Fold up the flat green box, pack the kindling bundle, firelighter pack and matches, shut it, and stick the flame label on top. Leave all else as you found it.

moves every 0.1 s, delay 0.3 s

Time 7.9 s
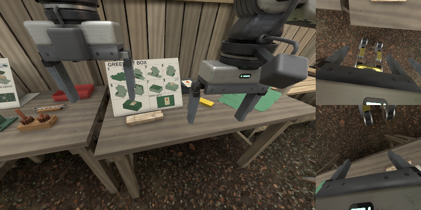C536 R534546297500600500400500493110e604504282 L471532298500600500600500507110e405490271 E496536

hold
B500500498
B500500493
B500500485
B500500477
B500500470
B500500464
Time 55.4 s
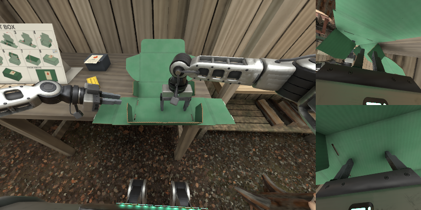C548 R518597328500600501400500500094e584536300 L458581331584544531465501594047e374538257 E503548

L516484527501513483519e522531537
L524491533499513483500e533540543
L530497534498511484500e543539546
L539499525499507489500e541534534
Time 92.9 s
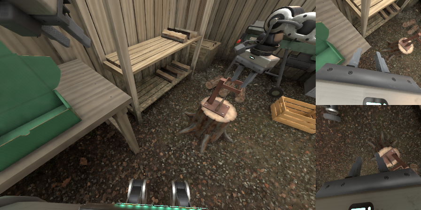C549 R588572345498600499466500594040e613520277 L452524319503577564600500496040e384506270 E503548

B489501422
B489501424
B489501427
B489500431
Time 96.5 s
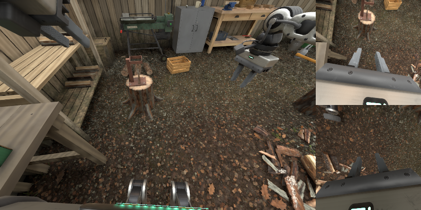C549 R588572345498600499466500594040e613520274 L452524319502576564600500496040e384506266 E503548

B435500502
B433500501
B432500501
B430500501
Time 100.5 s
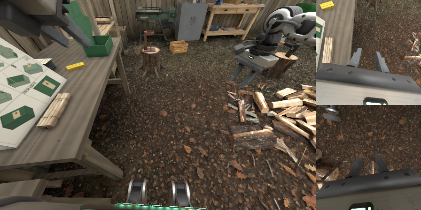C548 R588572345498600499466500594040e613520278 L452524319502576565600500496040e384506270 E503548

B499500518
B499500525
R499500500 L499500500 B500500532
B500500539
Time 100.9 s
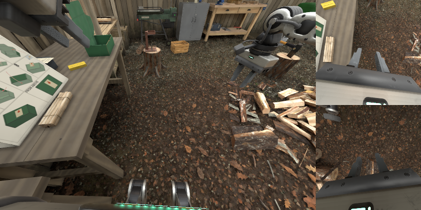C549 R588572345498600499466500594040e612520279 L452524319502576564600500496040e384506269 E503548

R499500501 B500500546
B500500552
B500500557
R499500500 B500500562
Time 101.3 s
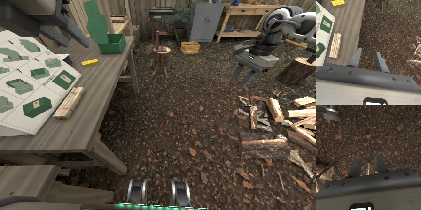C549 R587572345498600499466500594040e613520278 L451524319502576564600500496040e384506270 E503548

L499500499 B500500567
B500500571
B500500574
B500500577
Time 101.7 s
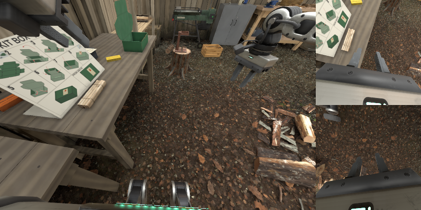C549 R587572346498600499466500594040e611520281 L451524319502576564600500496040e382507266 E503548

B500500579
B500500580
R500500501 B500500581
B500500582
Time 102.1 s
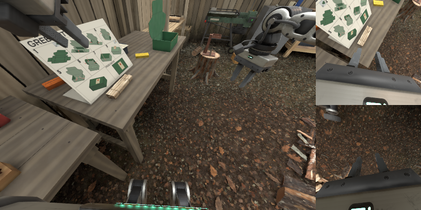C549 R587572346498600499466500594040e611520282 L451524319502576564600500496040e382507266 E503548

B500500581
B500500579
B500500577
B500500575
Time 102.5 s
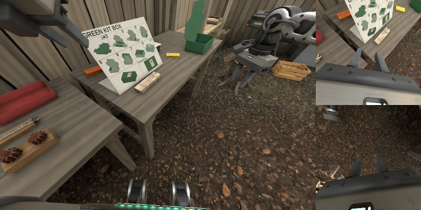C549 R587572346498600499466500594040e610520282 L451524319502576564600500496040e382507266 E503548

B500500572
R500500499 B500500568
B500500563
B500500558
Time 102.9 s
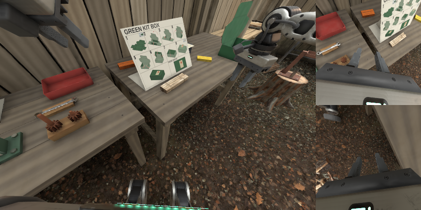C549 R587572346498600499466500594040e611520281 L451524319502576564600500496040e382507266 E503548

B500500553
L501500500 B500500547
R501500500 B500500541
B500500534
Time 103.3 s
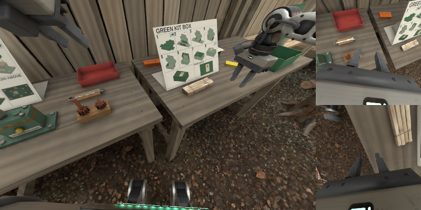C549 R587572346498600499466500594040e612520278 L451524319502576564600500496040e384507269 E503548

B500500527
B500500520
R501500499 L501500501 B500500512
B500500505
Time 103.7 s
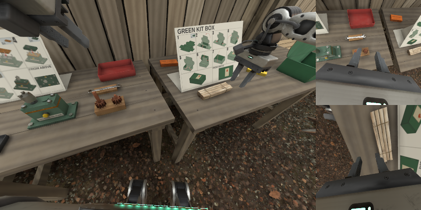C549 R587572346498600499466500594040e612520279 L451524319502576564600500496040e383507269 E503548

hold
hold
hold
R497508509500499499519
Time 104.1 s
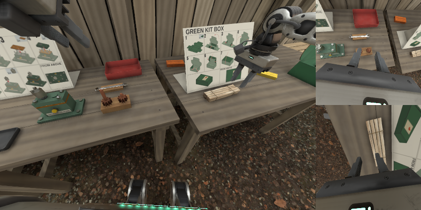C549 R587572345498600499466500594040e613520278 L452524319502576564600500496040e384506270 E503548

R494516518500498499538
R493520522501498499500
R494517520501498499500
R496510512
hold
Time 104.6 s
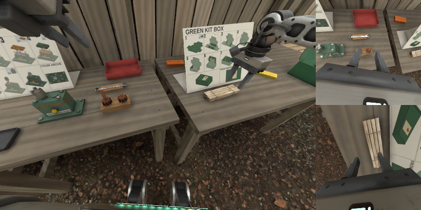C549 R586577350499600499464500593078e608522283 L452524319502576564600500496040e384506270 E503548

hold
hold
hold
R500516502
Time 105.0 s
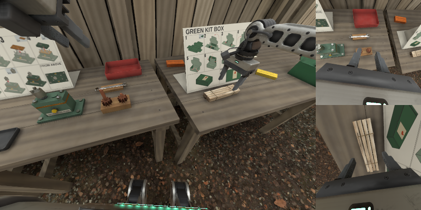C549 R584581355500600500463500593078e605523286 L452524319502576564600500496040e384506270 E503548

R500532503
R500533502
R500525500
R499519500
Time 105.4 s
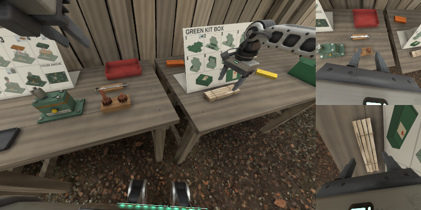C549 R584588355500600500463500593078e605526287 L452524319502576564600500496040e384506270 E503548

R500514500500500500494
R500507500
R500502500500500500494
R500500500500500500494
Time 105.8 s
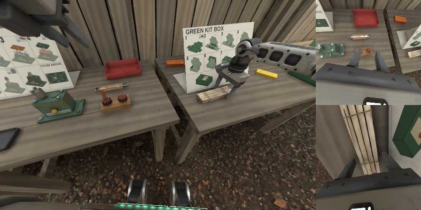C549 R584596356500600500463500593078e604530287 L452524319502576564600500496040e384506270 E503548

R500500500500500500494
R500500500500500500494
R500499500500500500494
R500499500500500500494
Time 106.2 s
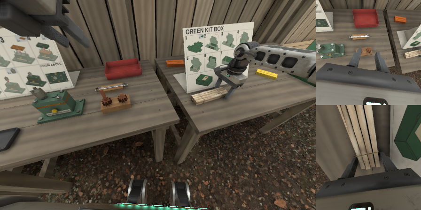C549 R584597356500600500463500593063e604530287 L452524319502576564600500496040e384506270 E503548

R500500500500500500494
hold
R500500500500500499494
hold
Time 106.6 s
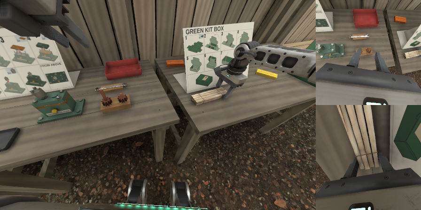C549 R584597356500600500463500593056e604530287 L452524319502576564600500496040e384506270 E503548

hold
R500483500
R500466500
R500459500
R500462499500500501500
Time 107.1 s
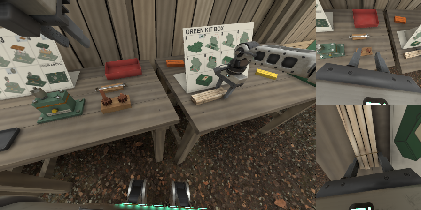C549 R584597355500600499464501593056e604529287 L452524319502576564600500496040e384506270 E503548

R500477500
R500492500
hold
hold
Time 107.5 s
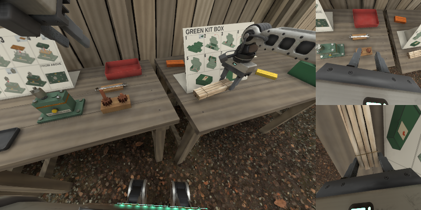C549 R584580356500600500463500593056e605523286 L452524319502576564600500496040e384506270 E503548

hold
B500500496
B501500488
B502500478
B502500470
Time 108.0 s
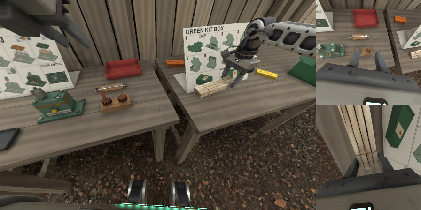C549 R584580356500600500463500593056e605523287 L452524319502576564600500496040e384506269 E503548

L501500500 B503500462
R501499499 B504500455
B504500448
B504500441
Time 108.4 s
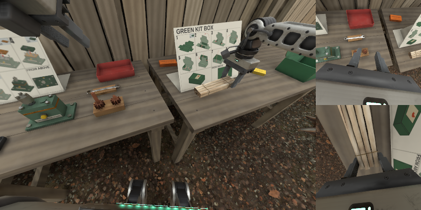C549 R584580356500600500463500593056e605523286 L452524319502576564600500496040e384506270 E503548

R500499499 L501500500 B505499435
B506499431
B506500427
B505500424
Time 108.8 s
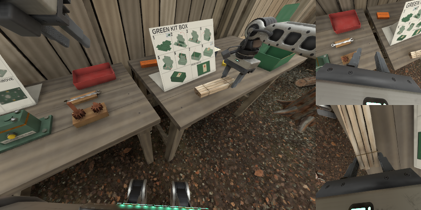C549 R585580355500600500463500593056e605523286 L452524320502576564600500496040e384506270 E503548

B505499422
B506499421
B507500420
B506500421
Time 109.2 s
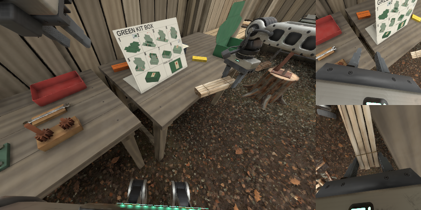C549 R585580355500600500463500593056e603523289 L452524320502576564600500496040e383506266 E503548

B506500423
B506499426
R500500500 B505499429
B505500434
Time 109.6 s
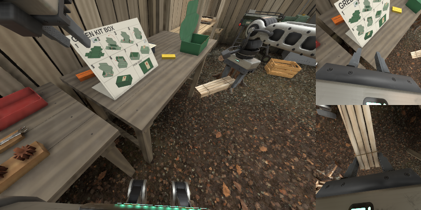C549 R585580355500600500463500593056e603523289 L452524320502576564600500496040e383506267 E503548

B505500439
R499499500 L499500500 B504500445
B503500452
B503500459
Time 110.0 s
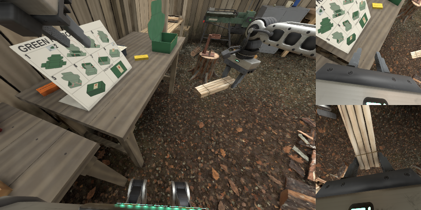C549 R585580355500600500463500593056e605523286 L452524320502576564600500496040e384506270 E503548

R499499500 B503500467
L499500500 B502500475
R499499500 B501500483
R498499500 L499500499 B501500492
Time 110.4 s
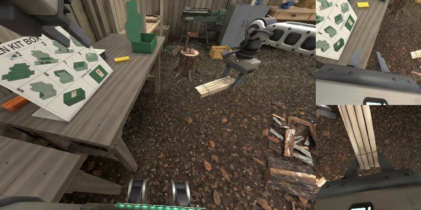C549 R585580355500600500463500593056e605523286 L452524320502576564600500496040e384506270 E503548

L499500499
hold
hold
hold
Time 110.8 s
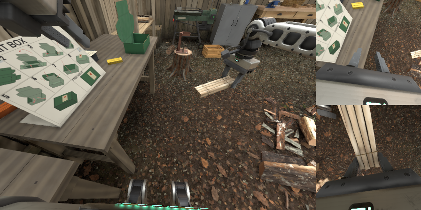C549 R584580355500600500463500593056e605523286 L452524319502576564600500496040e384506270 E503548

hold
R500499500500500500490 L477494513498490493504
L454488525497481487507
R499499500 L445487529497478485500
L446486530497478485504
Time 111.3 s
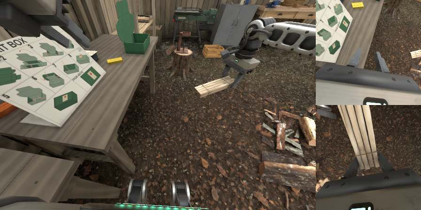C549 R584580356500600500463500593056e605523286 L448523322501577564600496503043e382508268 E503548

L447485530497478485500
L447486529497478485504e499500497
L446488528497479486500e500497498
L445489526497481488500
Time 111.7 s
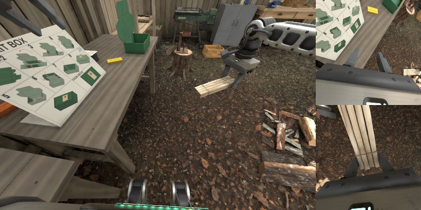C549 R584580356501600500463500593056e605523286 L427518333499580560592477532051e378513263 E503548

L443492523499489494500
L441496517500496499500
L440499504
L442500492501499500503
